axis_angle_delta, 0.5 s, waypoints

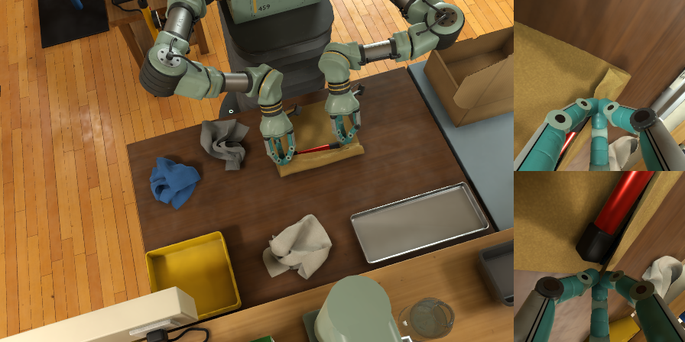R 509 -112 839, 57 0 -82, 82 0 57, 0, tips 0 -8 147, 3 5 148, -6 4 149. L 500 82 838, 57 0 -82, 40 87 28, 0, tips 0 5 147, 4 -4 149, -5 -3 149. Base. Camera 1037 -252 1953, -42 5 -91, 27 96 -7

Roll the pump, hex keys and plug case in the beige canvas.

right position: -0.8 0.0 0.0; gripper: 3.2; thumb: 0.0 2.4 -1.6; index: -2.8 -1.9 -2.6; middle: 3.2 -1.8 -2.8
left position: -0.7 0.0 0.0; thumb: 0.0 -0.2 -0.2; index: -0.2 0.4 -0.4; middle: 0.3 0.3 -0.4
base: 0.0 0.0 0.0
